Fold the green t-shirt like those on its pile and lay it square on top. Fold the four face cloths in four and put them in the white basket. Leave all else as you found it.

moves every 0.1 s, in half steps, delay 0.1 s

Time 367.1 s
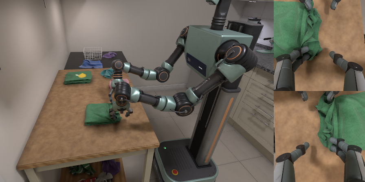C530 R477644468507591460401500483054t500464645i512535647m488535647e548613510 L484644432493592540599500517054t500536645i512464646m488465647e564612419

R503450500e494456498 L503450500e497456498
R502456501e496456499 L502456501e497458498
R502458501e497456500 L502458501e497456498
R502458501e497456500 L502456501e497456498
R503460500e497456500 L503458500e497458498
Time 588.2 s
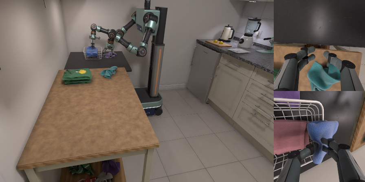C530 R375632731499589455520456413004t500490644i512511646m488511646e452596774 L433627638475595518595521523022t500520646i512481647m488481647e516612637

hold
hold
hold
hold
hold
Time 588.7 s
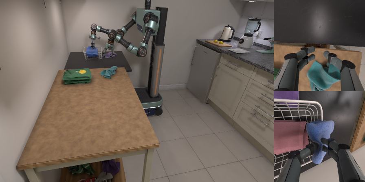C530 R375632730499589455521457412004t500490644i512511646m488511646e452596773 L434627637475595518595521523022t500520646i512481647m488481647e516612637

hold
hold
hold
hold
hold
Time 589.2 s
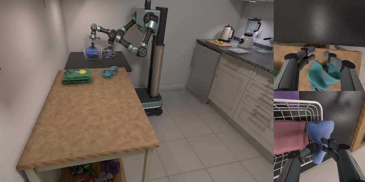C530 R375632730499589455521457412004t500490644i512511646m488511646e452596774 L434627637475595518595521523022t500520646i512481647m488481647e516612637

hold
hold
hold
hold
hold
